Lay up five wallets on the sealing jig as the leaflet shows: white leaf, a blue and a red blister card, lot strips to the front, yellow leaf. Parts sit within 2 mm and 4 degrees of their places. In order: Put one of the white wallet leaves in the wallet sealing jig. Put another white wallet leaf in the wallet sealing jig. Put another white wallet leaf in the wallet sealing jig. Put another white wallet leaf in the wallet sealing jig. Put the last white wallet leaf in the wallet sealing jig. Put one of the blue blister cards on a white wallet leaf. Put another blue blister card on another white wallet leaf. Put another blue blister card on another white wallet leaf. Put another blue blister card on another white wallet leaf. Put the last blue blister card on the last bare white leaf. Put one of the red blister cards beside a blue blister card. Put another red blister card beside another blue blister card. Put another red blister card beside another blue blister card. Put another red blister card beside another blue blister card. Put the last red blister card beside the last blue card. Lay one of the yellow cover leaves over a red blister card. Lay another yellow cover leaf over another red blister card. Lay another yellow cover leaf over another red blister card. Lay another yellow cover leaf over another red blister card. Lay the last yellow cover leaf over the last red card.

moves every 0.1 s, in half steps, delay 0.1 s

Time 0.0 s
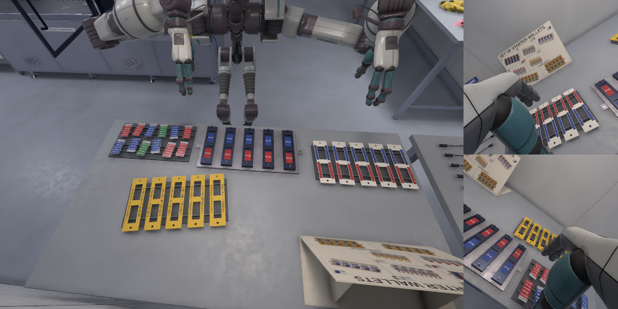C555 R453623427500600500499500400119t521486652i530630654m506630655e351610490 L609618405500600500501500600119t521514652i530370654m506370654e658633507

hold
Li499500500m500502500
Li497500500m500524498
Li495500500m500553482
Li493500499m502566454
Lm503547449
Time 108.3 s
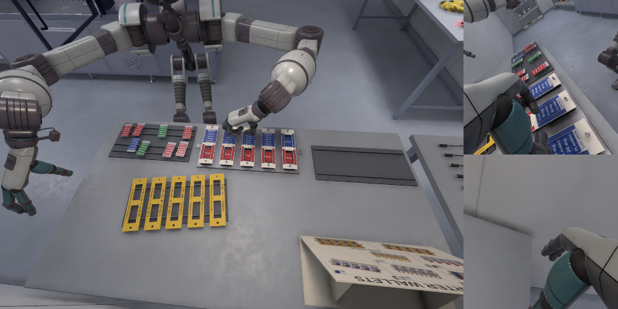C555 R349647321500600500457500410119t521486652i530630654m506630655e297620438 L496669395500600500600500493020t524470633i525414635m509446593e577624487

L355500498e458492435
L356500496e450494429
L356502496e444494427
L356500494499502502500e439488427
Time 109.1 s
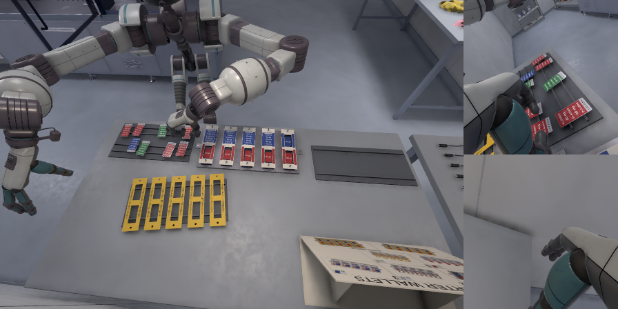C555 R349647321500600500457500410119t521486652i530630654m506630655e297621438 L439669394501600501600499492020t524470633i525414635m509446593e555620459

L358500498e409488431
L358504498e402490433
L356500494e400490439
L358500495499502502500e392486442
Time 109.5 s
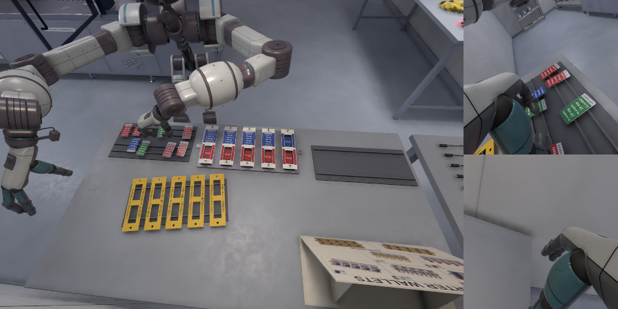C555 R349647321500600500457500410119t521486652i530630654m506630655e297620438 L411668393501600501600499492020t524470633i525414635m509446593e536617445

L365504496e394492449
L389508495e412498462
L418518498e434508473
L456514497e466504487
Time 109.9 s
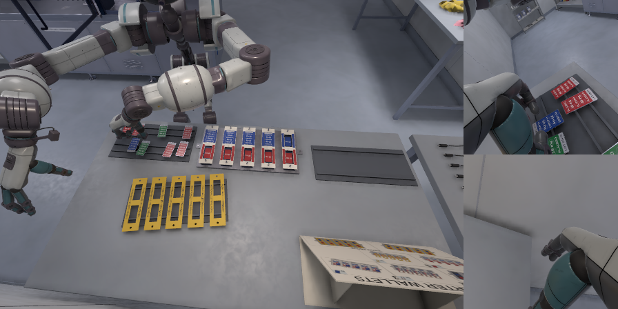C555 R348647321500600500457500410119t521486652i530630654m506630655e297620438 L386670393501600501600499491020t524470633i525414635m509446593e515615434

Le488504495
hold
hold
hold
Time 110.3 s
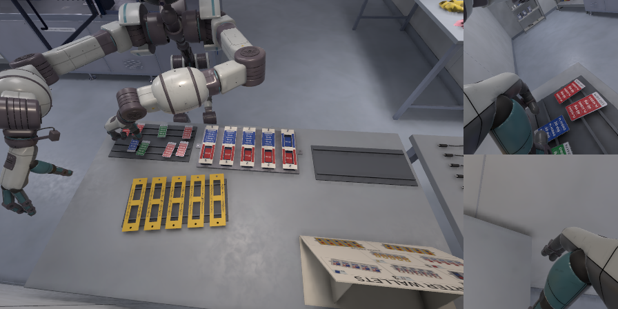C555 R349647321500600500457500410119t521486652i530630654m506630655e297620438 L383671393501600501600499492020t524470633i525414635m509446593e511615432

Lt505498502i500496503m500500501
L500500500t532482503i499474509m499501518
Lt554459494i501442504m497464555
Lt554438476i505424486m497399552
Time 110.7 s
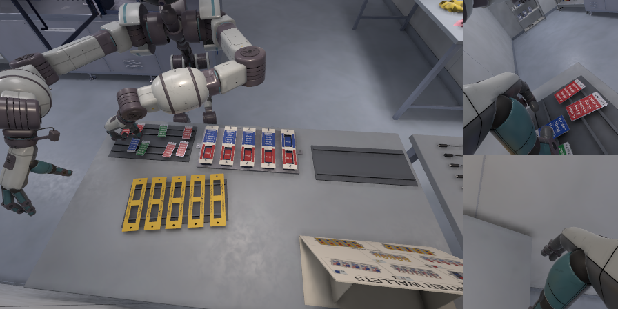C555 R349647321500600500457500410119t521486652i530630654m506630655e297620438 L383671393500600500600500492019t545461637i524396643m508447606e511616432

Lt527429461i510441477m499376514
Lt495440462i511470480m501410481
Lt487465475i508490490m501463479
Lt494488490i504498498m500492494
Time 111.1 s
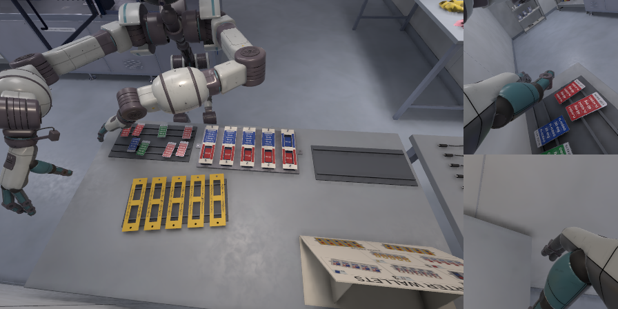C555 R349647321500600500457500410119t521486652i530630654m506630655e297620438 L383671393500600500600500492037t583380596i535325622m506321636e511616432

Lt497504506i503508508m500524514
Lt491515519i503524521m500593518
Lt478522523i503531523m501626472
Lt471522516i502524516m501595429
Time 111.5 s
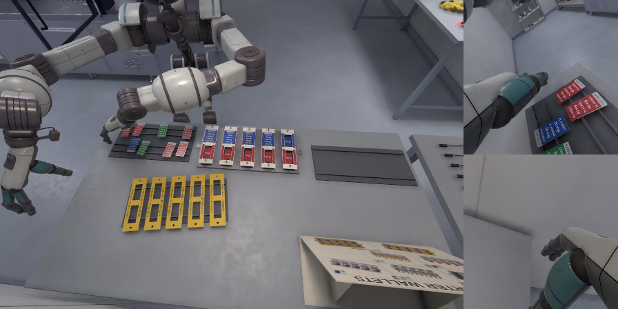C555 R349647321500600500457500410119t521486652i530630654m506630655e297620438 L383671393501600500600500492002t573385605i540340636m506384655e511616432

Lt477514507
Lt487504499i499509505
Lt495504502i499507504m500500492
Lt499503503
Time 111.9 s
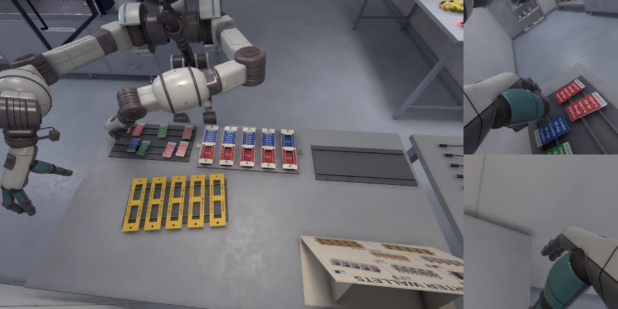C555 R349647321500600500457500410119t521486652i530630654m506630655e297620438 L383671393500600500600500492000t545401615i540360648m507451582e511616432

L513502498500500503500t500503502
L536504491501500508500
L564506483501500517500e567538523
L583508476502498525500e592560536
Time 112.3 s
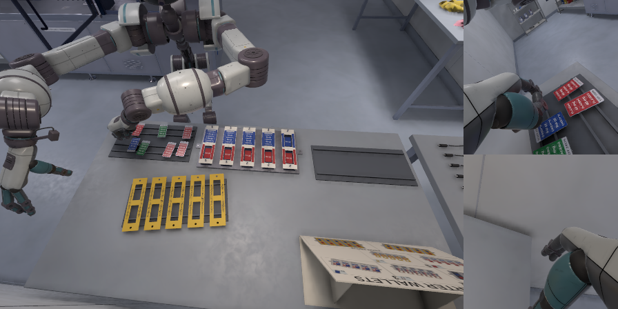C555 R348647321500600500457500410119t521486652i530630654m506630655e297620438 L387671392497600500600503491000t544404617i540364650m507451580e514618433

L582522478502498525500m500499500e590570539
L565544485502500523500e567576533
L537554490501500514500e539560522
L517552496e517542511
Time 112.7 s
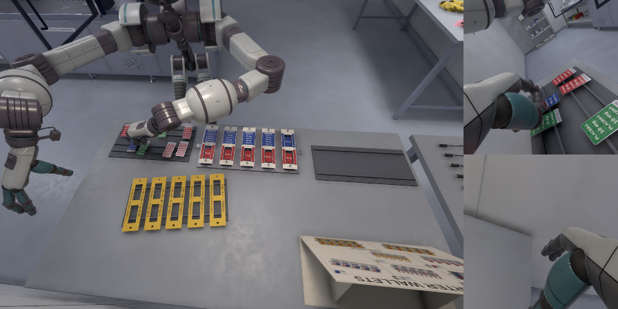C555 R349647321500600500457500410119t521486652i530630654m506630655e297620438 L401677388480598501598520492000t544404617i540364650m507450580e530630440

L500536500e503520503
L492518501
L489504501i500499499
L487504500
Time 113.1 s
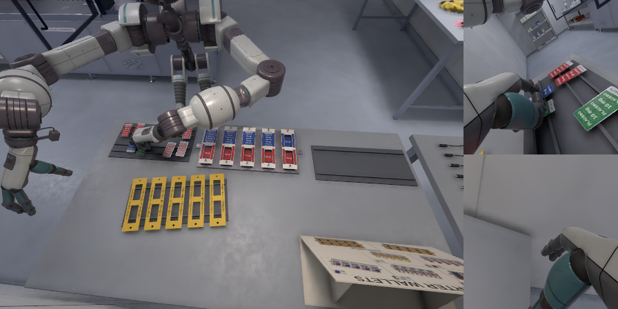C555 R349647321500600500457500410119t521486652i530630654m506630655e297620438 L401682387479598501597521492000t544404617i540363650m507450580e532636441

L489492501i500501500
L493472499
L486450504498500496500e486462491
L467438511499500489500e470438483
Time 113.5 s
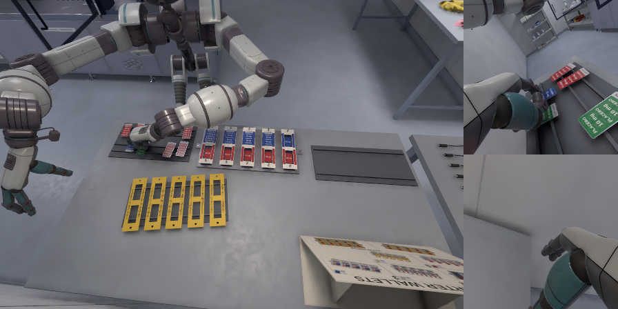C555 R349647321500600500457500410119t521486652i530630654m506630655e297620438 L399679387479598502598521493000t544404617i540364649m507450580e531635441

L442438519500500482500e441418471
L424448525499500476500e419412466
L422458523497502476500e414420469
L432468521498500480500e421438475
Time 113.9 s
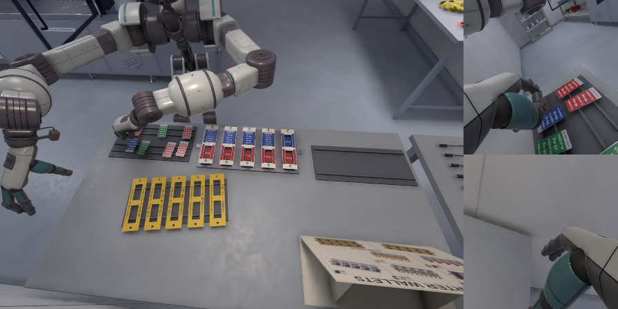C555 R349647321500600500457500410119t521486652i530630654m506630655e297620438 L388668391492600501599508492000t544404617i540364649m507450580e521621436

L454476514499500489500e446456486
L478488508500500494500e474482494
L496498502498500499500e496498499
Le504504501
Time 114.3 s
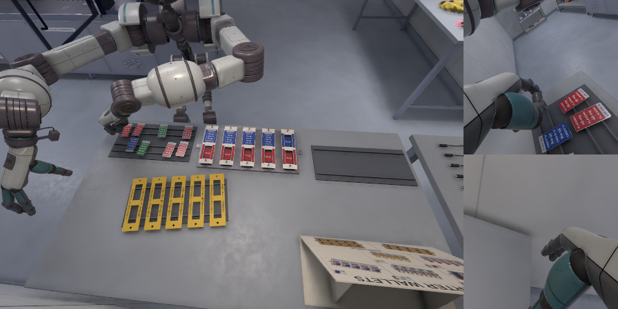C555 R349647321500600500457500410119t521486652i530630654m506630655e297620438 L380664394500600500600500492000t544404617i540364649m507450580e509611432

hold
hold
Lt499508509i497501501m500500501
Lt496534529i491504503m501499504
